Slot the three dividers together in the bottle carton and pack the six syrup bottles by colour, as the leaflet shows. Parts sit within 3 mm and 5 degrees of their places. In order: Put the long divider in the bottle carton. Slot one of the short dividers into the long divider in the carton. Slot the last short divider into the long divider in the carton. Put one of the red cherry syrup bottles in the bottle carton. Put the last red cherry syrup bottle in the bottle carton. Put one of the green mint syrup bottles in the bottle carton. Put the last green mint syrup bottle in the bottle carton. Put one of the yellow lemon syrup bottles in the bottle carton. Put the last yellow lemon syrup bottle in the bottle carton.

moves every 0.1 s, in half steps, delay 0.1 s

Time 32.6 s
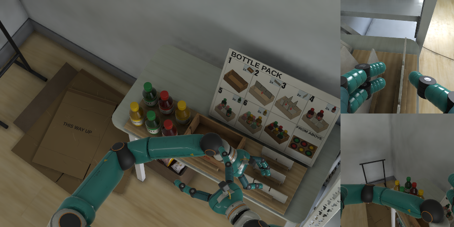C565 R499827359446524581583497556126t500425646i512574647m488574647e579869306 L548911374570564469455507411028t500523645i512478646m488478646e434890393

L502546494t500496500i500504500m500504500
L500528498t500496500i500504500m500504500
L500512500t500496500i500505500m500505500
L500504500t500496500
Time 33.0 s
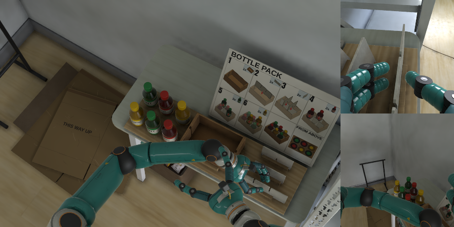C565 R499827359446524581583497556126t500425646i512574647m488574647e579869306 L549920373570564469455507411019t500519645i512482646m488482646e434894391

Lt500496500i500505500m500505500
Lt500496500i500505500m500505500
Lt500496500i500505500m500505500
Lt500496500i500505500m500505500
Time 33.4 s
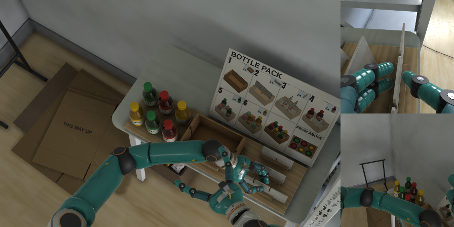C565 R499827359446524581583497556126t500425646i512574647m488574647e579869306 L549920373571564469455507411009t500514645i512488647m488488647e434895391

Lt500496500i500505500m500505500
Lt500496500i500505500m500505500
Lt500496500i500505500m500505500
L500490500t500496498i500503498m500503498
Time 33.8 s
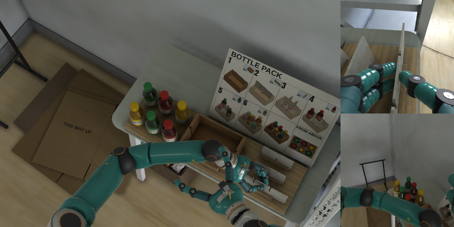C565 R499827359446524581583497556126t500425646i512574647m488574647e579869306 L549920373571564469455507411001t500510646i512492647m488492647e434895391

L500472500t500486492i500510494m500510494
L500446500t500476486i500518490m500518490
L500418500t500475484i500520489m500520489e512464512
L492408508t500476485
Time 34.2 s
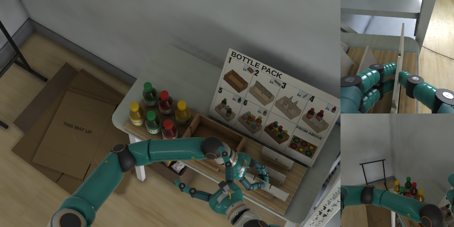C565 R499827359446524581583497556126t500425646i512574647m488574647e579869306 L549911373571564469455507411000t500508644i512494646m488494646e434892392

L472418530
L451442553
L435474567
L427494575
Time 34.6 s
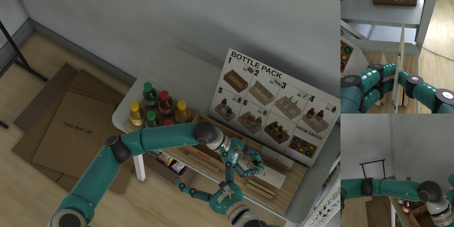C565 R499827359446524581583497556126t500425646i512574647m488574647e579869306 L541896382570564469455507411000t500507644i512494646m488494646e431884397

L425500577
L427498577
L427498577
L427498577
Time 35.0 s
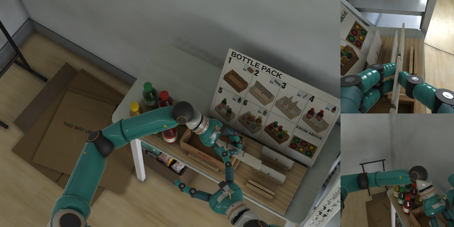C565 R499827359446524581583497556126t500425646i512574647m488574647e579869306 L525896399571564469455507411000t500507644i512494646m488494646e417884402

L429500573
L441502563
L459508543
L480510522
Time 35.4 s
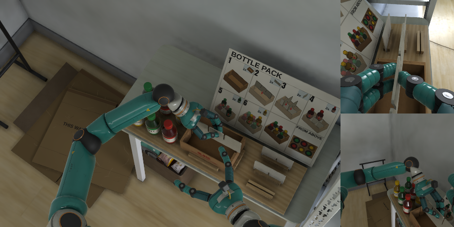C565 R499827359446524581583497556126t500425646i512574647m488574647e579869306 L511897413571564469455507411000t500507644i512494646m488494646e406883403

L492506510
hold
hold
hold
L500512498
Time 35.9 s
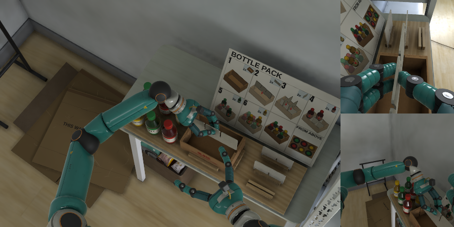C565 R499827359446524581583497556126t500425646i512574647m488574647e579869306 L510898415570564469455507411000t500507644i512494646m488494646e404883403

L502524498502498500500
L502528500
L500526500
L500530500500500498500e500524492
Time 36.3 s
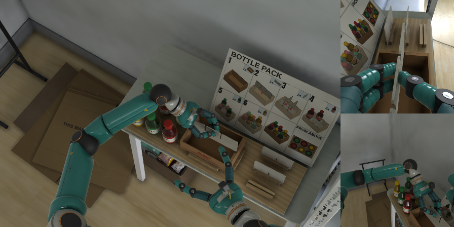C565 R499827359446524581583497556126t500425646i512574647m488574647e579869306 L510902415571564470455508411000t500507644i512494646m488494646e404885403

L500536500
L500542500
L500546500
L500548500
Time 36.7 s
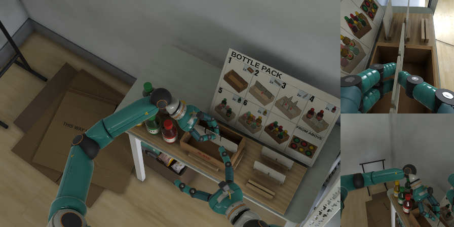C565 R499827359446524581583497556126t500425646i512574647m488574647e579869306 L510909415571564470456508411000t500507644i512494646m488494646e403890401

L500544500
L500536500
L500526500
L500514500
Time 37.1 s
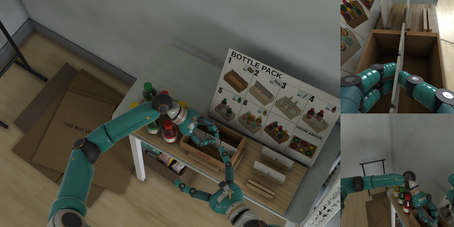C565 R499827359446524581583497556126t500425646i512574647m488574647e579869306 L510918415571564471456508411000t500507644i512494646m488494646e403894399

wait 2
L500504500t500488494i500511495m500511495
L500506500t500501500i500501500m500501500
Lt500501500i500499500m500499500
L500508500t500502500i500497500m500497500
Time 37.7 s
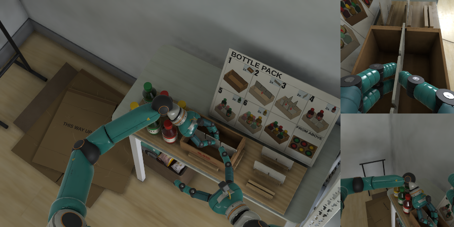C565 R499827359446524581583497556126t500425646i512574647m488574647e579869306 L510920415572563471456509411000t500509644i512493646m488493646e403895399

L500506500t500503500i500496500m500496500
L500496500t500508500i500491500m500491500
L500480500t500517500i500484500m500483500
L502462500t500514501
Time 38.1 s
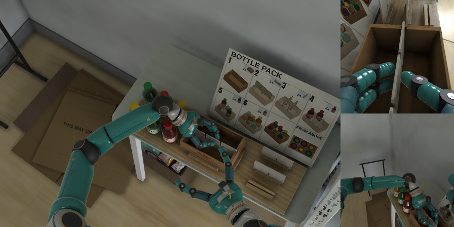C565 R499827359446524581583497556126t500425646i512574647m488574647e579869306 L510920415571564471456508411011t500515644i512487646m488487646e403895399

L512442494
L524432484500500502500i500495501m500496501
L548450471
L571476457502500504500
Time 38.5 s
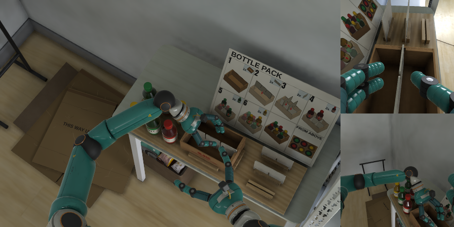C565 R499827359446524581583497556126t500425646i512574647m488574647e579869306 L514908413571564471456508411035t500526645i512475646m488474646e405890401

L583492451502500504500
L585498449502500504500
L583500451502500504500
L581498451502500504500
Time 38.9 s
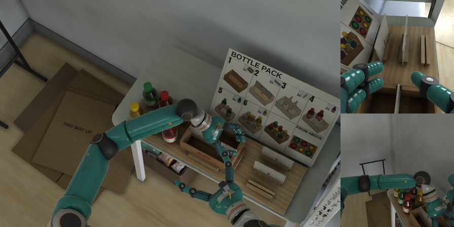C565 R499827359446524581583497556126t500425646i512574647m488574647e579869306 L531906402569567471455508411035t500527645i512474647m488474647e419886400

L577500453
L571500457502500502500
L552500469
L534500478500500502500
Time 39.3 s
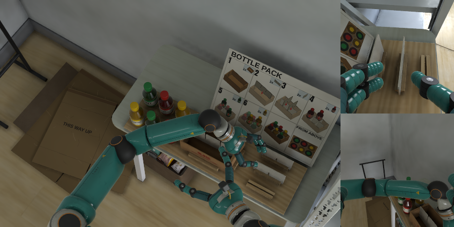C565 R499827359446524581583497556126t500425646i512574647m488574647e579869306 L547906392567569471454507412035t500527645i512474647m488474647e435882396

L518500490
hold
hold
hold
L502518496t500495500i500506500m500506500
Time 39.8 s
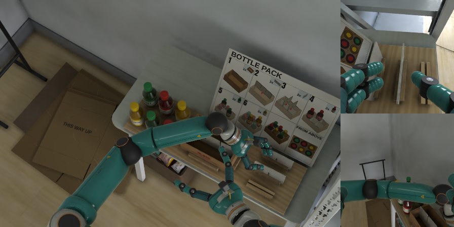C565 R499827359446524581583497556126t500425646i512574647m488574647e579869306 L550906390566569471454507411035t500527645i512474647m488474647e440881394

L506538494
L506554494t500495500i500506500m500506500
L504558498t500495500i500506499m500506499
L502548500502500500500t500495500i500506500m500506500
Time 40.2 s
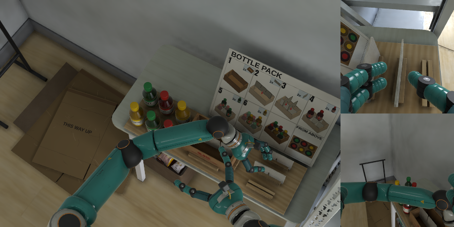C565 R499827359446524581583497556126t500425646i512574647m488574647e579869306 L551913389566569471454507411026t500522645i512479647m488479647e440884393

L500532500t500495500i500506500m500506500
L500514500t500495500i500505500m500505500
Lt500495500i500506500m500506500
Lt500495500i500506500m500506500
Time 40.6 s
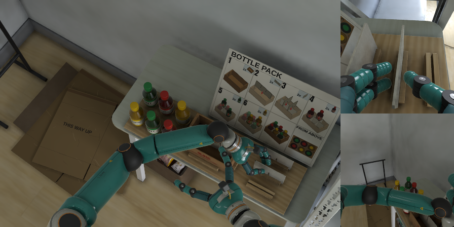C565 R499827359446524581583497556126t500425646i512574647m488574647e579869306 L552921389566569471454507412013t500516645i512486647m488486647e440888391

Lt500495500i500505500m500505500
Lt500495500i500506500m500506500
L500490500t500495500i500506500m500505500
L500470500t500499500i500502500m500502500
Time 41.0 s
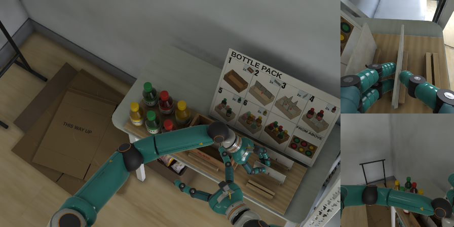C565 R499827359446524581583497556126t500425646i512574647m488574647e579869306 L552921389566569471454507412002t500510645i512492647m488492647e440888391

L500444500t500491495i500507496m500507496e502480506
L498418500500498500500t500480489i500515492m500515492
L490408502500492500500t500473483i500521488m500521488
L476410510500480500500i500520489
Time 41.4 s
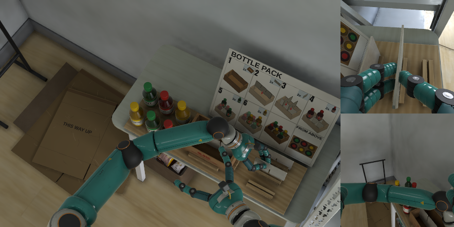C565 R499827359446524581583497556126t500425646i512574647m488574647e579869306 L551910389566569472455507411000t500509645i512494647m488494646e440883393

L464434514500470500500i500521489m500521489
L460464515500464498500t500475485
L458490517498464498500
L458500517498464500500
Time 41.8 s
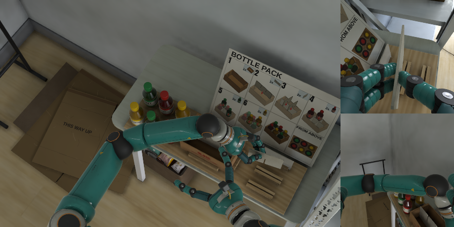C565 R499827359446524581583497556126t500425646i512574647m488574647e579869306 L545895392571569486473508404000t500508644i512494646m488494646e432878399

L458500517500462500500e464514510
L458500515500462500500
L460500517500462500500
L460500517500462500500
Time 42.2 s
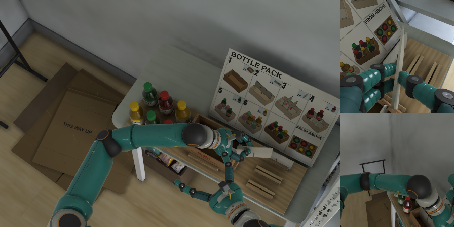C565 R499827359446524581583497556126t500425646i512574647m488574647e579869306 L535895396572569506501507400000t500508644i512494646m488494646e424881401

L460502515500464500500
L458502517500464500500
L458500517500462500500
L460498517500462500500
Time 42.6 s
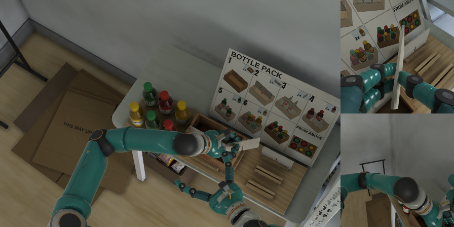C565 R499827359446524581583497556126t500425646i512574647m488574647e579869306 L526895401568569525528507404000t500508644i512494646m488494646e419882402

L460500517502462500500
L460500517502462500500e500508496
L460500517500462500500
L460498517500462500500e500488504
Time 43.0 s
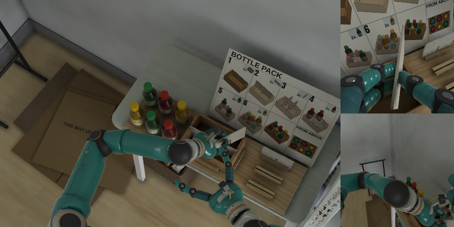C565 R499827359446524581583497556126t500425646i512574647m488574647e579869306 L517895405558569543554507416000t500508644i512494646m488494646e418883402

L460500517500462500500e496466512
L460498519500462500500e494452516
L460498519500464500500e498452512
L462498517500464500500e502460508
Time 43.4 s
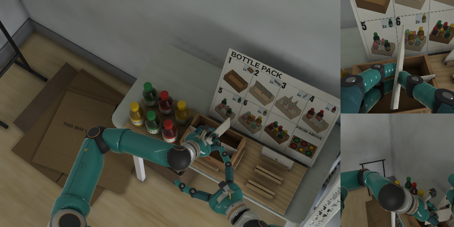C565 R499827359446524581583497556126t500425646i512574647m488574647e579869306 L508895410544569558575507435000t500508644i512494646m488494646e417877404

L468500516500468500500e502468506
L478508510500478500500e500480504
L488510506500488500500e500490502
hold
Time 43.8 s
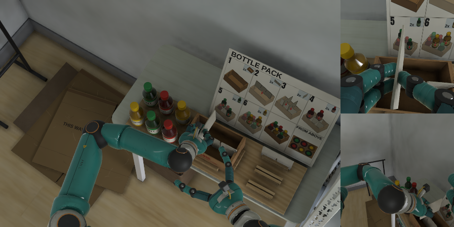C565 R499827359446524581583497556126t500425646i512574647m488574647e579869306 L501896413530569566588507453000t500508644i512494646m488494646e417871405

hold
L500500500
hold
L500506500500500502500
L500518500500500506500e502486502
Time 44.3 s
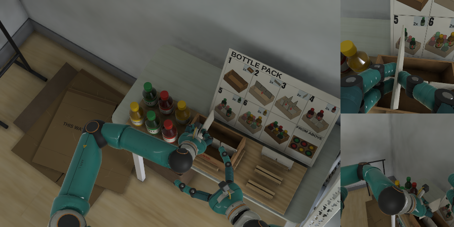C565 R499827359446524581583497556126t500425646i512574647m488574647e579869306 L500897413528569566589507455000t500508644i512494646m488494646e417870405

L502528500e500474504
L502534502500500502500e496478504
L500538502e496494502
L500540500e496510500
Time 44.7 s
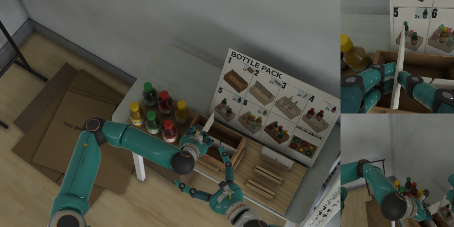C565 R499827359446524581583497556126t500425646i512574647m488574647e579869306 L500903413526570566589510454000t500508644i512494646m488494646e417866406

L500540500
L500540500
L500544500
L500544500
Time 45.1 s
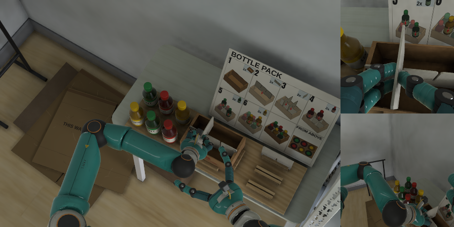C565 R499827359446524581583497556126t500425646i512574647m488574647e579869306 L501912413527570566588510454000t500508644i512494646m488494646e416870405

L500542500
L500534502
L498524500
L500512500
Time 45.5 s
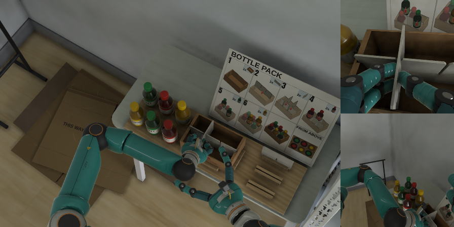C565 R499827359446524581583497556126t500425646i512574647m488574647e579869306 L500920413526570566589510455000t500508644i512494646m488494646e416874405

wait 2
Lt500480489i500517491m500517491
L500504500t500492496i500507497m500507497
Lt500501500i500499500m500499500
L500506500t500502500i500498500m500498500
Lt500503500i500497500m500497500
